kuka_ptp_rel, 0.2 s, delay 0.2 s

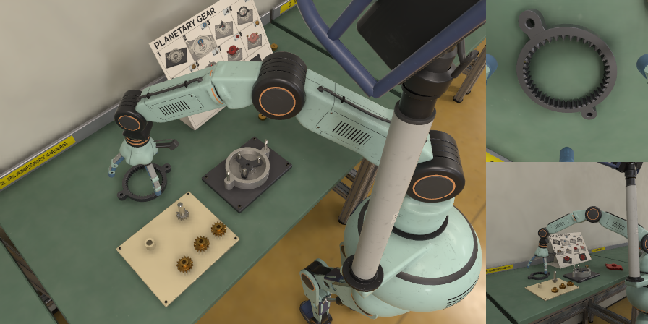R joints -47 53 58 -6 54 -79, 462 507 66, 10 12 -99, -61 79 3, 142, tips 0 -80 147, 69 40 147, -69 40 147. Torso joints 280. Base. Camera -216 600 969, 49 -31 -81, -54 -84 -1

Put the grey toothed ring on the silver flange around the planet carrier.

PTP_REL {A1 -0.09, A2 0.59, A3 -1.03, A4 -0.20, A5 0.63, A6 -0.01}
